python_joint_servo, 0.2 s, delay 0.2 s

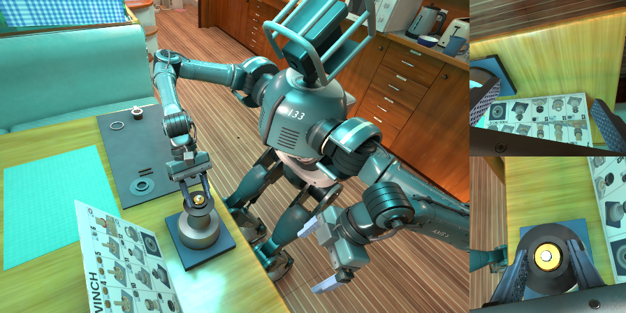R joints 102 26 -99 103 -70 50 -19, 428 56 194, 1 57 -82, 100 0 1, 46. L joints 93 100 -66 131 107 -90 4, 317 358 253, 29 -18 -94, 50 86 -1, 110. Torso joints 280. Base. Camera 630 449 772, -45 -57 -68, -83 55 9
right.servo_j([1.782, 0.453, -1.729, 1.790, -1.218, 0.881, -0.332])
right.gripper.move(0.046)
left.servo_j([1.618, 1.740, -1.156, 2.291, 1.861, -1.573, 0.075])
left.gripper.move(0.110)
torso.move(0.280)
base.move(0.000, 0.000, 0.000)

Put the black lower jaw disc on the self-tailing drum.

right.servo_j([1.766, 0.451, -1.741, 1.789, -1.236, 0.865, -0.333])
right.gripper.move(0.036)
